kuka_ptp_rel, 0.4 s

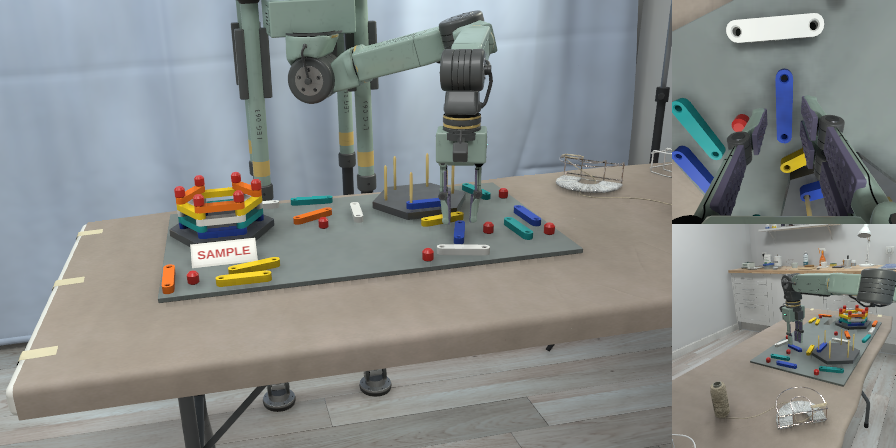R joints -63 105 94 90 75 86 -4, 755 164 56, 0 0 -100, -38 -93 0, 33. Torso joints 550. Base. Camera 1828 -242 470, -92 16 -36, 18 98 -4

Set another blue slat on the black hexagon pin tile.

PTP_REL {A1 0.08, A2 -1.30, A3 1.40, A4 0.51, A5 1.33, A6 -1.47, A7 -0.82}
